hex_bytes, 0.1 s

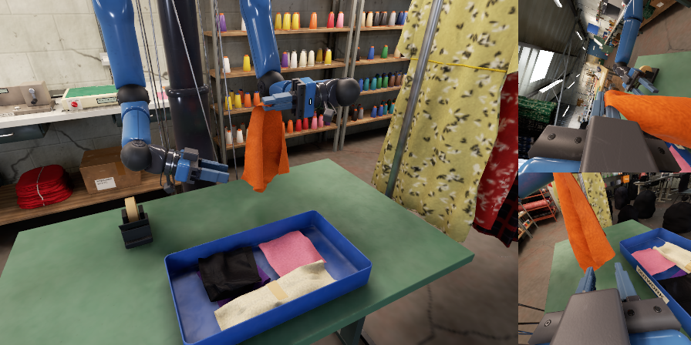R -101 383 680, 94 32 15, 16 -1 -99, 37. L 20 206 730, -96 7 -26, 3 99 15, 6. Base. Camera 548, 0 49 87, 100 1 0

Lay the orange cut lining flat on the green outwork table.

7F47CC80674A83E8349A5800800800800800800F2D800800800
